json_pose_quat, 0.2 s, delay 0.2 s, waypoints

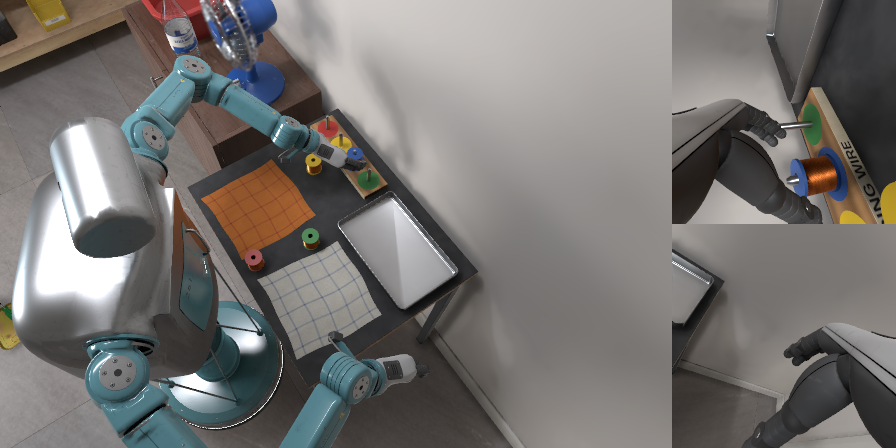R 542 -256 211, 0 0 -100, 99 10 0, 96, tips 15 -12 123, 21 106 124, 4 106 125. L 534 396 83, 53 44 -73, -69 73 -6, 86, tips 15 4 125, 21 -98 125, 4 -97 126. Base. Camera 419 -421 1250, 4 46 -89, 99 -12 -2
{"right": {"position": [0.542, -0.256, 0.211], "rotation": [0.001, 0.670, 0.742, 0.000], "gripper": 0.096, "thumb": [0.015, -0.012, 0.123], "index": [0.021, 0.106, 0.124], "middle": [0.004, 0.106, 0.125]}, "left": {"position": [0.534, 0.396, 0.083], "rotation": [0.352, -0.352, 0.860, 0.112], "gripper": 0.086, "thumb": [0.015, 0.004, 0.125], "index": [0.021, -0.098, 0.125], "middle": [0.004, -0.097, 0.126]}, "base": [0.000, 0.000, 0.000]}

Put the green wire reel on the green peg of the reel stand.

{"right": {"position": [0.542, -0.256, 0.212], "rotation": [0.001, 0.674, 0.738, -0.001]}, "left": {"position": [0.480, 0.310, 0.114], "rotation": [0.227, -0.490, 0.838, 0.074], "index": [0.021, -0.097, 0.125], "middle": [0.004, -0.098, 0.126]}}
